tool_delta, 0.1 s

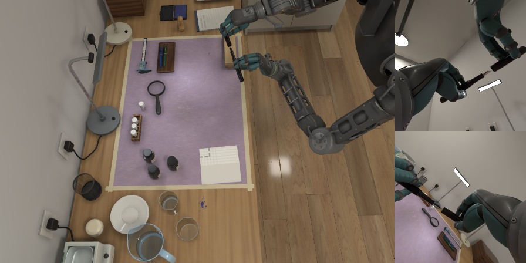R 52 958 941, -60 80 4, -76 -55 -35, 13, tips 14 33 124, 24 61 125, 6 60 125, -10 43 55. L 88 991 805, -97 1 -23, -3 98 18, 12, tips 16 -32 124, 24 -59 126, 6 -59 125, -10 -43 56. Base. Camera 1243, -6 88 47, 100 7 0

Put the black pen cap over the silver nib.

R505500499500498499487t501514496i499494498m500492497r500500500 L500500500500500500488t503485495i499508498m500505498r500500500 B500500500
